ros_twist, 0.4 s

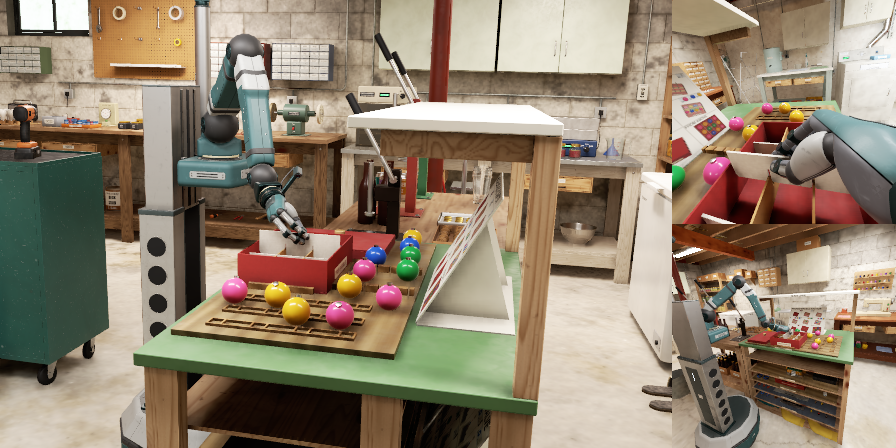R 446 -492 946, 74 -16 -65, -15 -99 7, 0, tips 15 38 124, 21 51 125, 4 52 124. Base. Camera 800 -2043 1308, -17 96 -20, 98 18 3

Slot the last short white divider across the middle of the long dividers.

twist: {linear: {x: -0.001, y: 0.000, z: -0.072}, angular: {x: 0.00, y: 0.00, z: 0.00}}
gripper: {position: 0.000}
thumb: {thumb_x: 0.000, thumb_y: 0.000, thumb_z: 0.000}
index: {index_x: 0.000, index_y: 0.000, index_z: 0.000}
middle: {middle_x: 0.000, middle_y: 0.000, middle_z: 0.000}
cmd_vel: {linear: {x: 0.000, y: 0.000}, angular: {z: 0.000}}
